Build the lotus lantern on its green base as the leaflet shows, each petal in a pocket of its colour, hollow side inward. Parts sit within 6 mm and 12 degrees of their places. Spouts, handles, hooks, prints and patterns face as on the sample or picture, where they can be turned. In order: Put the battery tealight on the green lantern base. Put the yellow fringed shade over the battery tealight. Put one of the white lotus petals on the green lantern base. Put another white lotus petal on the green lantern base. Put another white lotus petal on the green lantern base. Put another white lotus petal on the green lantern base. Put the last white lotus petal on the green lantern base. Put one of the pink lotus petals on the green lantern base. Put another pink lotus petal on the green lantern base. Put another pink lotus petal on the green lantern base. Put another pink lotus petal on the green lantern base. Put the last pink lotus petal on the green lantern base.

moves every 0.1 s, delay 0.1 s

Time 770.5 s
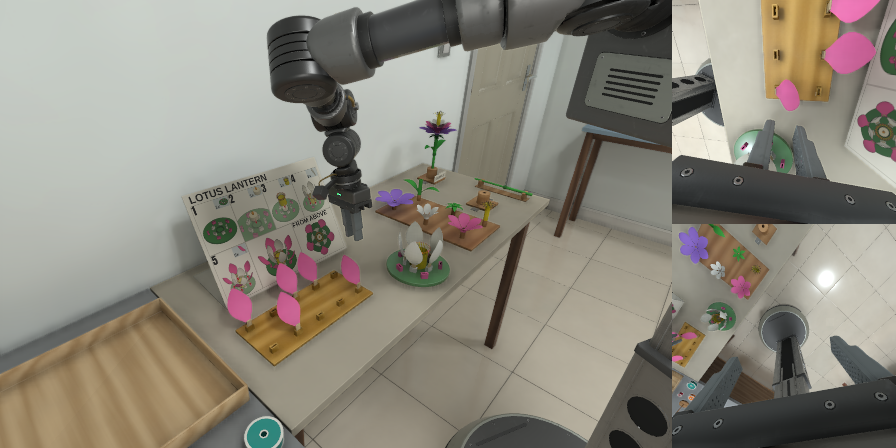C529 R647505483500600500599500515110e709428497 L507622452515598489438518577024e486519411

L489516497495488502500
L496510497498495501500
L500504499
hold
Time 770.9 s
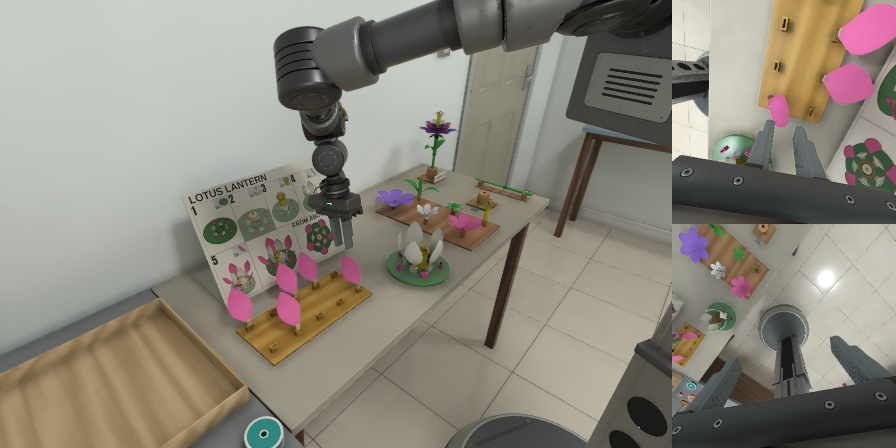C529 R647505484500600500599500515110e709428497 L504627451515598486430521568024e488522412

hold
hold
L501509500
L502518498
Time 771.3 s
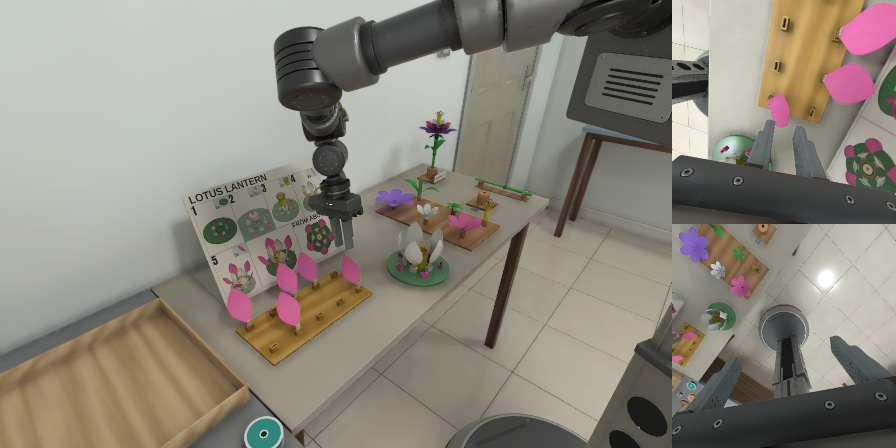C529 R647505483500600500599500515110e709428497 L504628451515598486430520568024e488523413

L503521497
L502516498
L502509499500499501500
hold
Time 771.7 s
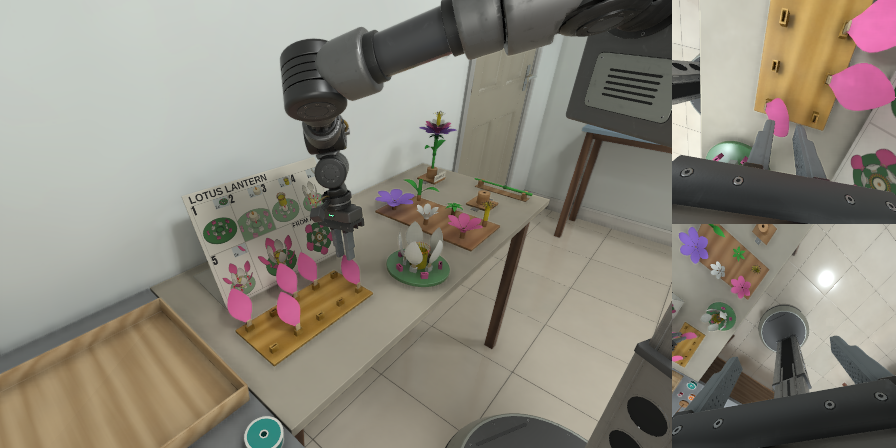C529 R647505483500600500599500515110e709428497 L505635450515598486430520568024e490527414

L500500500
hold
hold
L500500500500500500476
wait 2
